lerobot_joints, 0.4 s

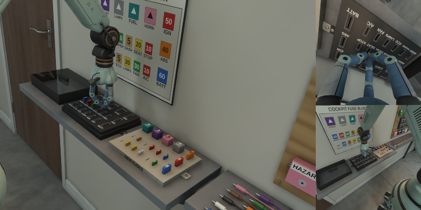R joints 12 27 108 2 38 -87, 451 -97 71, 0 -1 -100, 27 96 -1, 0, tips 0 -10 145, 6 5 144, -4 5 144. Torso joints 284. Base. Camera -297 -698 552, 80 40 -44, 49 -86 11
{"j1.pos": 11.6, "j2.pos": 26.6, "j3.pos": 107.9, "j4.pos": 1.8, "j5.pos": 38.3, "j6.pos": -87.2, "grip.pos": 0, "thumb_x.pos": 0.0, "thumb_y.pos": -10.1, "thumb_z.pos": 145.3, "index_x.pos": 5.9, "index_y.pos": 4.9, "index_z.pos": 143.9, "middle_x.pos": -4.1, "middle_y.pos": 4.9, "middle_z.pos": 144.4, "t1.pos": 283.7, "forward.pos": 0.0, "left.pos": 0.0, "turn_left.pos": 0.0}

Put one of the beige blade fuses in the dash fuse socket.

{"j1.pos": 7.9, "j2.pos": 27.6, "j3.pos": 107.3, "j4.pos": 1.6, "j5.pos": 37.7, "j6.pos": -83.4, "grip.pos": 18, "thumb_x.pos": 0.0, "thumb_y.pos": 12.8, "thumb_z.pos": 130.4, "index_x.pos": -20.1, "index_y.pos": -11.1, "index_z.pos": 122.0, "middle_x.pos": 21.9, "middle_y.pos": -13.1, "middle_z.pos": 120.4, "t1.pos": 283.7, "forward.pos": 0.0, "left.pos": -0.1, "turn_left.pos": 0.0}
